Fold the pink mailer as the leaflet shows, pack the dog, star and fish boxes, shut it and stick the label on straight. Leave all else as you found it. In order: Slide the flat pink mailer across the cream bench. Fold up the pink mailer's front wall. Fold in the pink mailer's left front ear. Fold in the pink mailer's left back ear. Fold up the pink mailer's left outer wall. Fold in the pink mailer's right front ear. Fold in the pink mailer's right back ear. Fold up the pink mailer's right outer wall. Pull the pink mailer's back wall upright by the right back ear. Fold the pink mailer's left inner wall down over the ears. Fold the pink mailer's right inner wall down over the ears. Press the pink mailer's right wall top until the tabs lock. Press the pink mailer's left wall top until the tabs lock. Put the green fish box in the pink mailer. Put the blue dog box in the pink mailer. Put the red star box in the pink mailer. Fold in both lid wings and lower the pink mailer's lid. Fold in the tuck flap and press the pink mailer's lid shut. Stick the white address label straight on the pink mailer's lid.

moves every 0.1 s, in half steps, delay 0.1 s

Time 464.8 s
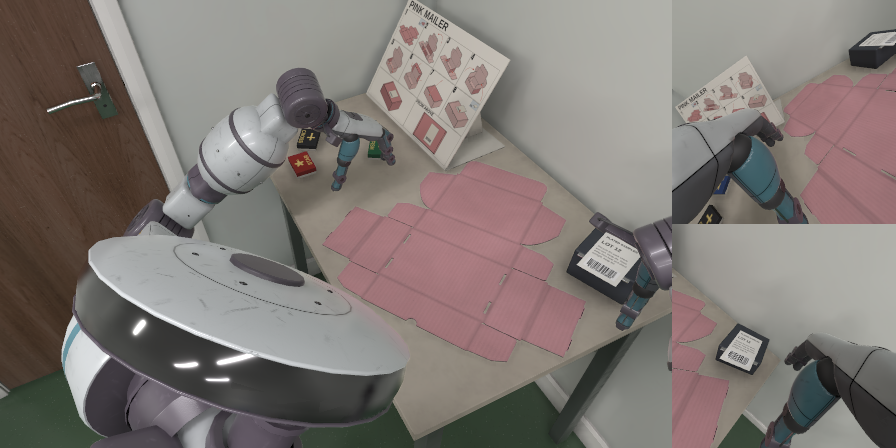C547 R615674366500600500582500557119t521486652i530630654m506630655e611664245 L502683460500600499418500443119t521513652i530370654m506370654e389695432

hold
R487500522t500503501i500497501m500496500 L500506500t500497501i500503501m500504500
R471502556t500507501i500493501m500493500 L498516498t500493501i500507501m500507500
R455504581498502502500t500510501i500490501m500490500 L498524500498502502500t500490501i500510501m500510500
R450504587t500511501i500489500m500489500e494496596 L496528501t500489500i500511500m500511500
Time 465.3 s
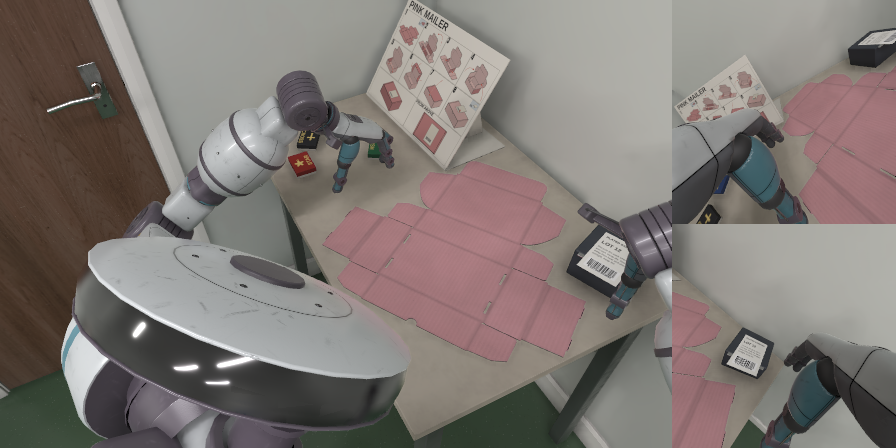C547 R611674373500600500582500557113t521491653i530624655m506625654e611664250 L502684459500600499418499443113t522509653i530376655m506375654e389696432

R452502587t500510500i500490500m500489500e491492595 L498526500t500490500i500510500m500511500
R453502585500500500500t500511500i500490500m500489500e487492593 L497524496500502500500t500490500i500510500m500511500
R453502585500502502500t500510500i500490500m500489500e483494592 L497524496500502502500t500494500i500510500m500511500
R453504585498502502500t500504500i500497500m500498500 L498524498t500494500i500504500m500505500
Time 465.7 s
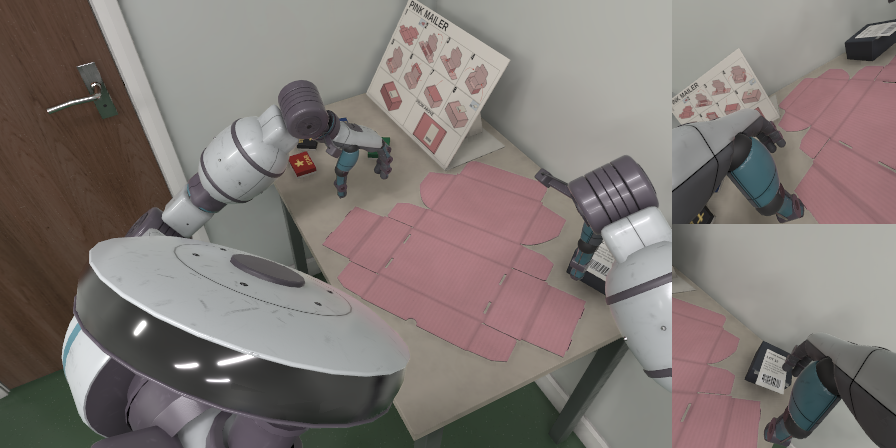C547 R601675391499600499583502556086t521504653i530611655m506612654e609663270 L501690459499600499417498444087t522496653i530389655m506388654e388699430

R453506585t501517500i500489500m500494500 L498526498498502502500t500495500i500503500m500504500
R451510585500500500500t500501500i500499500m500498500 L498524498t500489500i500505500m500502500
R456524578t500504500i500497500m500497500e472502574 L498524498t500499500i500501500m500501500
R465544569500502502500t499494500i500503500e473512559 L498524498500502500500t500496500i500502500m500502500
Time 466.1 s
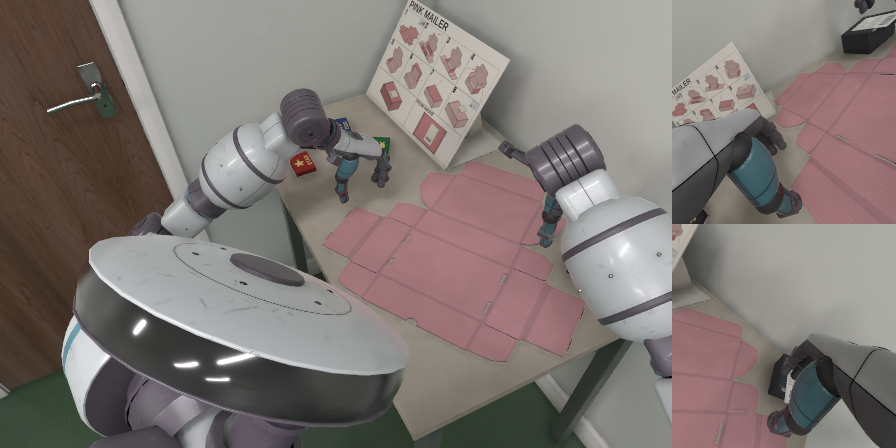C547 R591677408497600498583503555070t522514654i530603655m506606655e604662289 L501695459497600498416496445073t522488653i530395655m506394654e386700428

R478568548e478528536 L498524498t500503500i500499500m499500500
R490588526500502502500e484544513 L498524498498502502500i500499500m499500500
R500594510e490548491 L499524496m500499500
R504596501500502502500e493550485 L499526496
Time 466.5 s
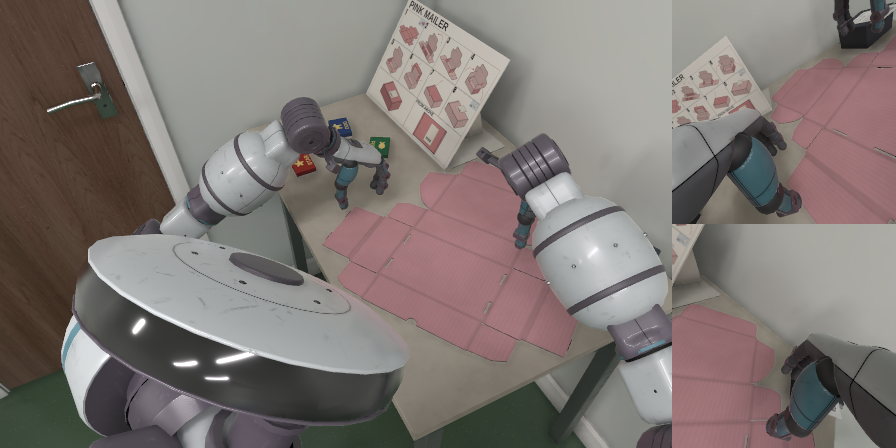C547 R587691417496600497584505554075t521510654i530605655m506606655e599667298 L500700458496600497416495446075t522489653i530395655m505394654e385703425

R504570499 L498518498
R502536500 L498510500
hold
hold
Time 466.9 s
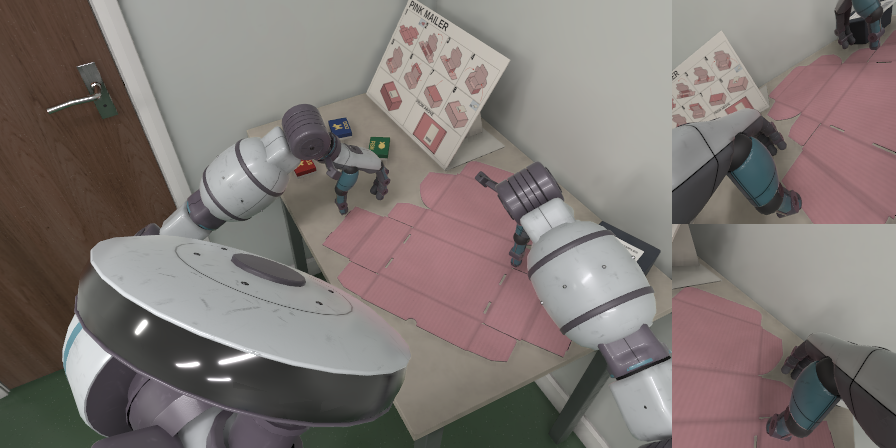C547 R588703418496600497585505553075t521510654i530605655m506606655e598675296 L500703458496600497416495446075t522490653i530394655m506394654e384705424

R500504500 L500504500
R501522504 L500522500
R501540506 L500540502
R501542506 L498544502
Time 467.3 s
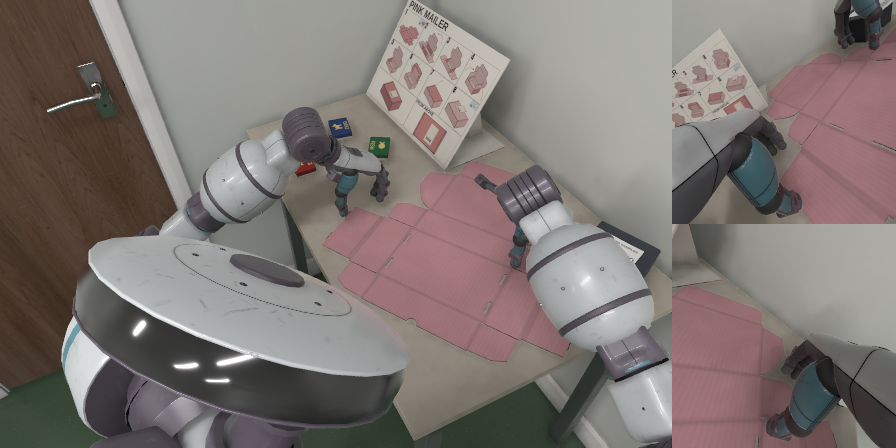C547 R588706418495600497584505553075t521510654i530605655m506606655e598676296 L500706458496600497416495446076t522490653i530394655m506394654e384706423

R501532504 L498532500
R497516494 L492516487500500502500
R489512484 L486506478500502502500
R483512468e508506476 L487506480500506502500
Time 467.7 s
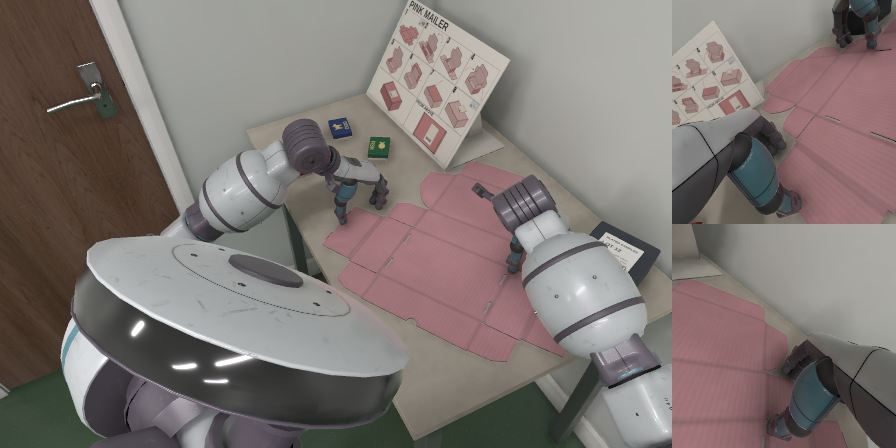C547 R587710418496600498585504553077t521510654i530607655m506606654e597679295 L499711457496600498416495446076t522490653i530392655m506394654e382708420

R476510453e511508468 L490506487498508500500i500503500
R467510437e511512458 L491506493498512502500i501504500
R460510428497502505500i500497499e511518454 L489504496498514502500m500501500
R455510424m500497500e509518456 L489504496498516502500i501504500
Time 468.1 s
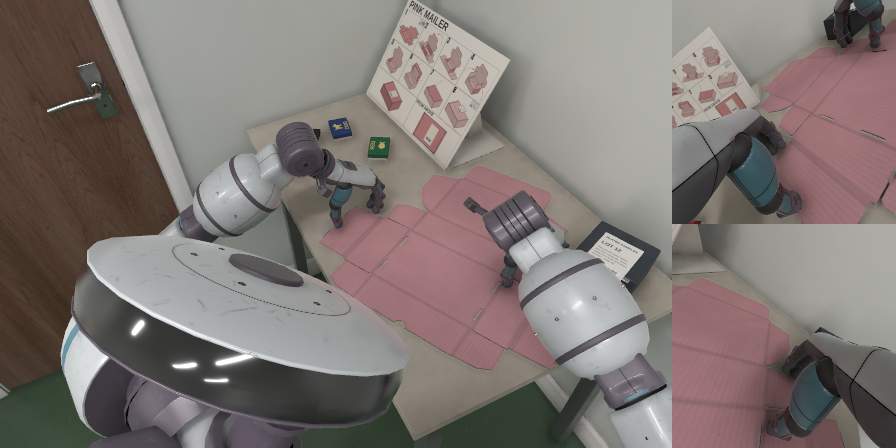C547 R582710408497600499584503553077t521510654i530608655m506608654e599680289 L496711455496600498412496452077t522490653i530392655m506393654e379709417

R451510425e506518461 L489504496498516502500
R447508428494502503500m499496501e504518465 L487504496499516504500i500503500
R444508430e501518471 L487504496499516504500i500503500
R442508433i500500501e504506475 L487504496498516502500
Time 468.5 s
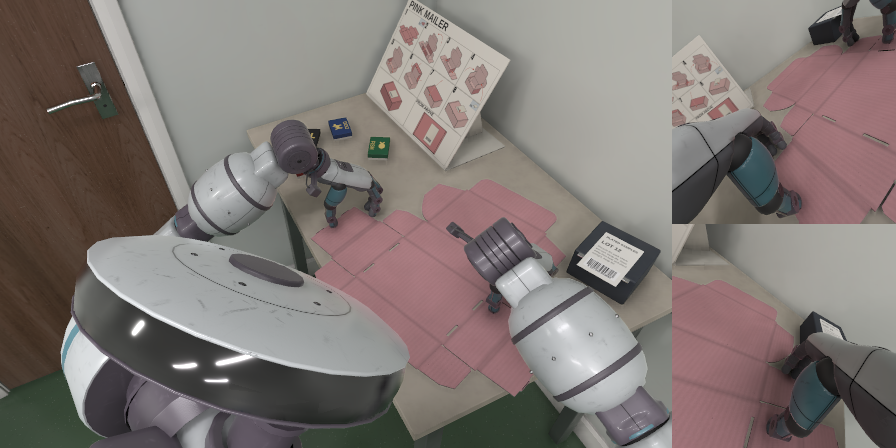C547 R572710393498600499585503552076t521510654i530605654m506607654e601683280 L494711454496600499408496462076t522490653i530394654m506394654e377709416

R439508435495502505500m500496501e515478479 L488506498498516502500
R437508437e522454484 L486504498498516502500
R433510440e523442492 L486504498498516502500
R432510442495502505500e520438501 L486504500498516502500
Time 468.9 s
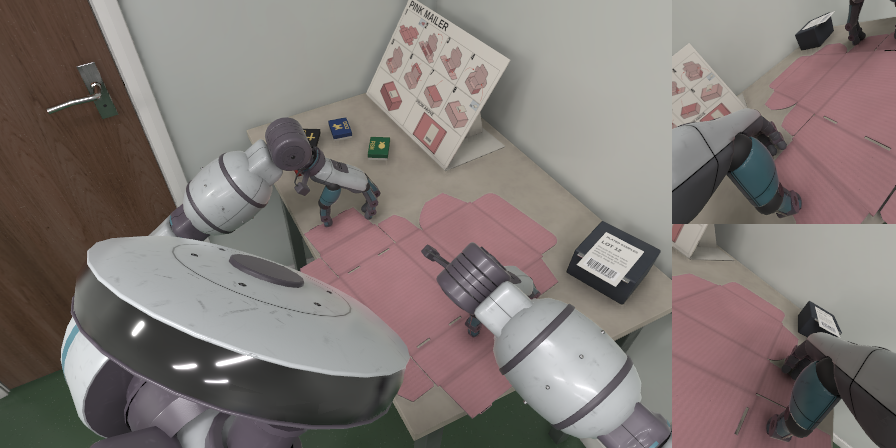C547 R560710381498600499586503552077t521510654i530608655m506606655e604679276 L491711453496600499404496472075t522490653i530395654m506394654e375709415

R430510445i499497500e517436507 L486504500498514502500
R433510450495496505500e514432512 L479506495499510504500
R438510458495490505500i500496500e512430512 L470506489
R450510466495488505500m500496500e510438509 L463506484
